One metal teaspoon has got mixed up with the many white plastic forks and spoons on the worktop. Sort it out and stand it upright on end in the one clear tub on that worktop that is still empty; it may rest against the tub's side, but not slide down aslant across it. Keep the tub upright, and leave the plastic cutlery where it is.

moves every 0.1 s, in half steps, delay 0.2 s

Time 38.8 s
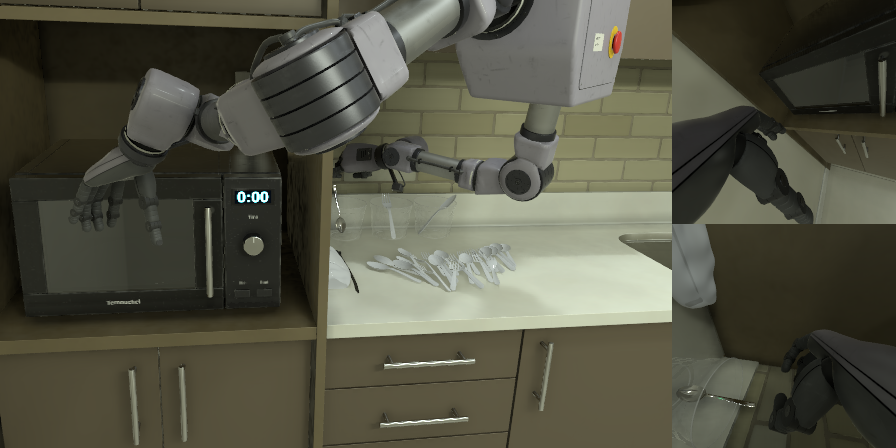C518 R512595663475552582403484481017t516524609i523568610m505543574r489540566l473538559e603570572 L427573471500600500582500442096t515512623i526395624m505394625r484394622l460398603e497513392

hold
hold
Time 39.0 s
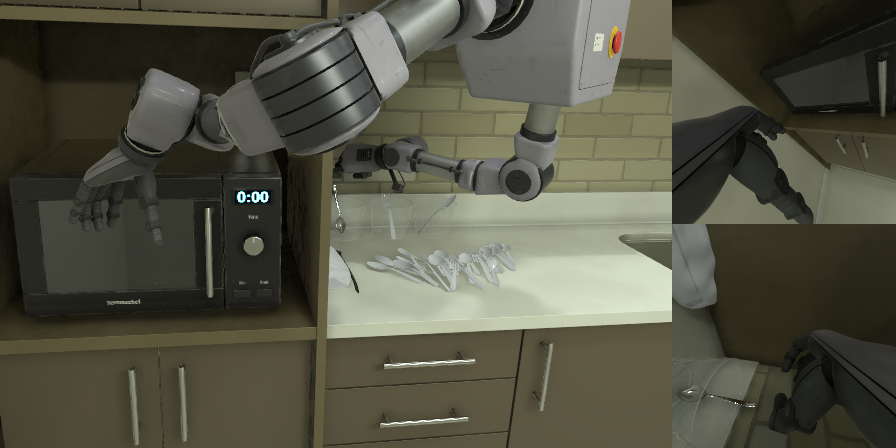C518 R512595663475551582403484481017t516524609i523568610m505543574r489540566l473538559e603570572 L427573471500600500582500442096t515512623i526395624m505394625r484394622l460398603e497513392

hold
hold
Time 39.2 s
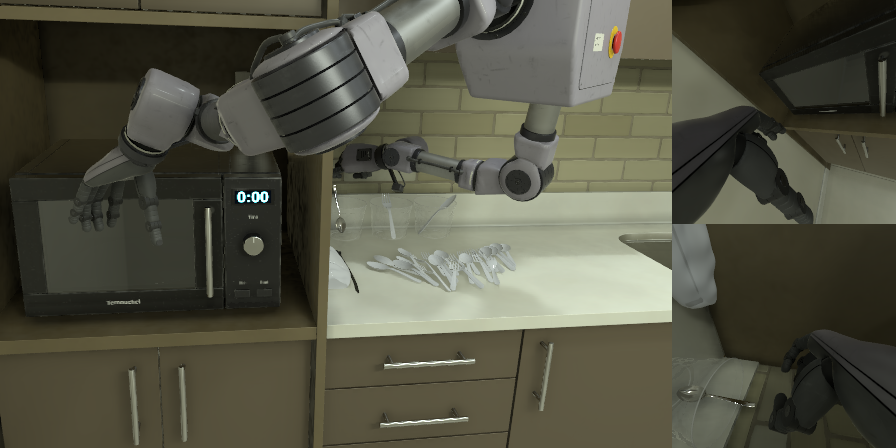C518 R512595663475551582403484481017t516524609i523568610m505543574r489540566l473538559e603570572 L427574471500600500582500442096t515512623i526395624m505394625r484394622l460398603e497513392

hold
hold
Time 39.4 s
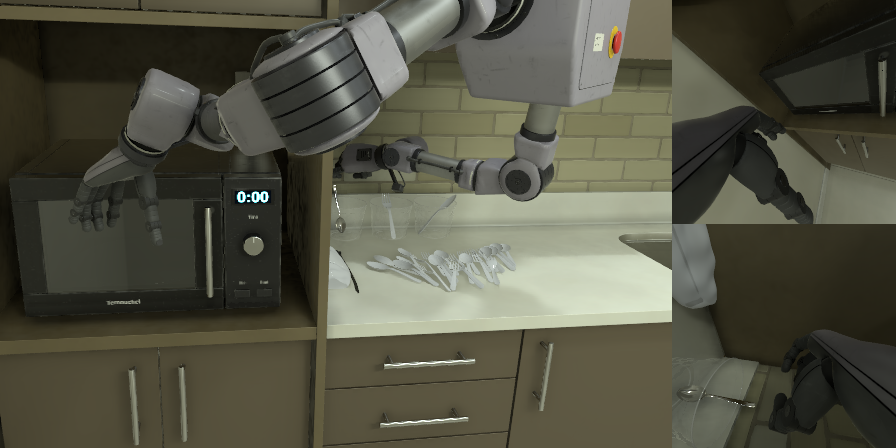C518 R512595663475551582403484481017t516524609i523568610m505543574r489540566l473538559e603570572 L427574471500600500582500442096t515512623i526395624m505394625r484394622l460398603e497513392

hold
